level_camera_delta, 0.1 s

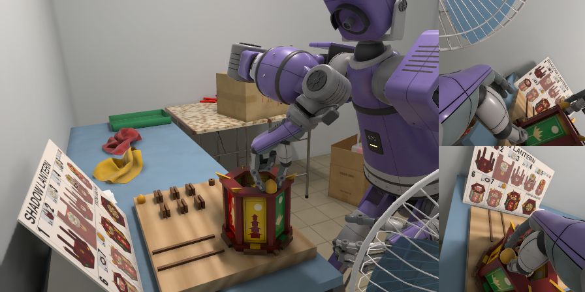R 90 295 607, 0 100 0, -98 0 18, 6, tips 6 32 124, 23 62 125, 7 45 70, -10 43 61. L 228 373 537, -83 7 55, 55 -11 83, 70, tips 15 -4 124, 21 -89 126, 4 -89 125, -12 -90 122. Base. Camera 486, -2 32 95, 100 5 0

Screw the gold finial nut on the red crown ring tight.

R500500500500500500494t511507498i494493498r500500500 L500500500500500500499t500500500i500501500m500500500r500500500
